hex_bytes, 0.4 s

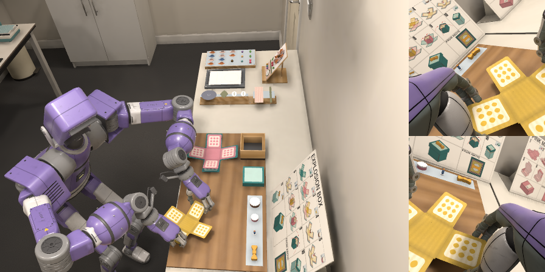R -225 1207 684, 6 100 7, 84 -1 -55, 51, tips 15 14 125, 24 82 126, 7 79 125, -10 40 63. L -137 1207 819, -5 100 -8, -84 0 54, 52, tips 15 -13 125, 24 -81 125, 6 -80 125, -10 -41 61. Base. Camera 1269, -7 71 70, 100 10 0

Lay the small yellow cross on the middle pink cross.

81C7B27F98028098677D08008008008008008008008008008008008007EE80F7F77E280F8649CC800800800800800800800800800800800800800800800
